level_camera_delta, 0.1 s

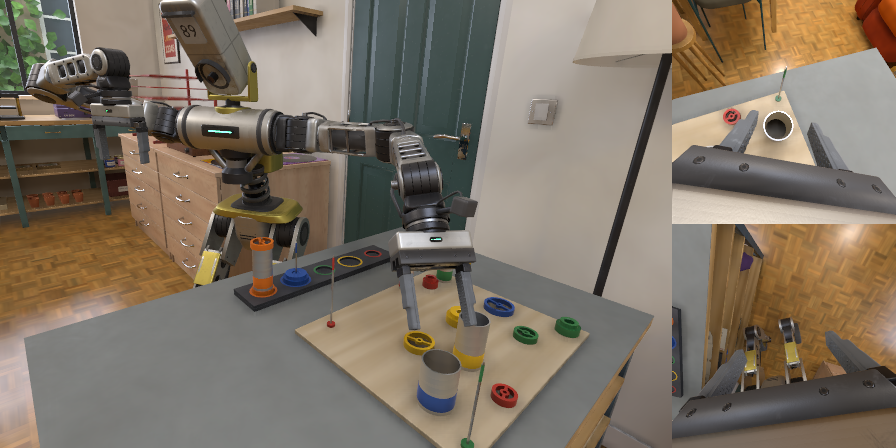R -507 163 923, 0 100 0, -95 0 30, 110. L 156 286 449, 10 78 -62, -99 0 -16, 70. Base. Camera 427, 1 32 95, 100 -4 0

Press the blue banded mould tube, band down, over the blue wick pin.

R500500500 L504521494498499500500 B500500500
